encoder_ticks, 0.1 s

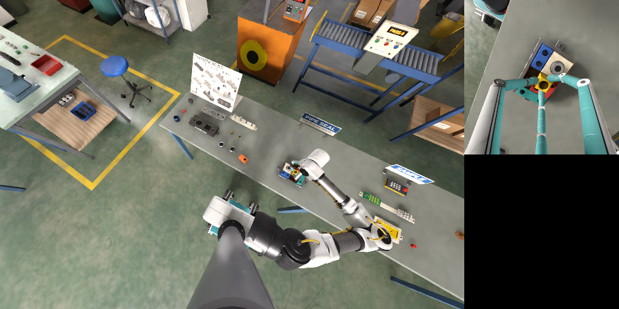R joints 61 60 -71 132 72 -93 71, 447 -225 79, 2 1 -100, 100 -4 2, 23, tips 0 -13 198, 18 10 199, -17 10 199. Torso joints 427. Base. Camera 32 17 1066, 32 17 -93, 46 -89 -1
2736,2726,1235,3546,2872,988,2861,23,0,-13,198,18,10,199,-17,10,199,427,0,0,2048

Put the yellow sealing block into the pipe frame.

2722,2724,1227,3540,2853,1000,2858,8,0,-3,195,-3,2,191,3,1,192,427,0,0,2048
